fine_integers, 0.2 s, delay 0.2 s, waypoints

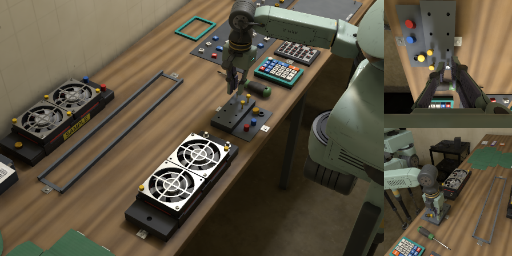R 627 -232 68, 0 0 -100, 100 7 0, 14. Base. Camera 20 813 1025, 43 -59 -68, -80 -60 1
62662,-23179,6818,21459,22917,25,1435,0,0,0

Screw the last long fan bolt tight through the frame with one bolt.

62624,-23238,6118,21465,22908,28,1437,9,42,1
